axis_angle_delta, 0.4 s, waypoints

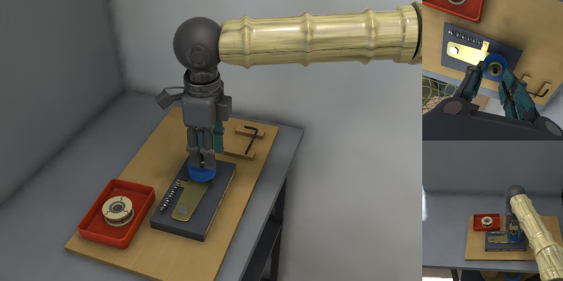R 758 203 113, 0 0 -100, 84 -54 0, 38. Camera 142 322 660, 75 -16 -64, -24 -97 -5

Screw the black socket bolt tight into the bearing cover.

position: 0.1 0.0 -0.1; rotation: -0.62 0.77 -0.15 0.1; gripper: 0.0
